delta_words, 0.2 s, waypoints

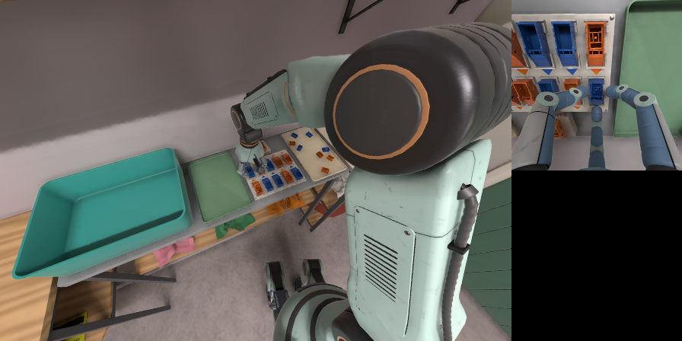R -21 540 376, -1 100 2, -99 -1 13, 32, tips 0 -24 147, 21 12 146, -21 12 147. Camera 592, 0 83 56, 100 0 0

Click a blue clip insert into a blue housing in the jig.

R right 7 down 1 near 16 tipaway 3 tipleft 1 close 1t500499500i500500500m500500500
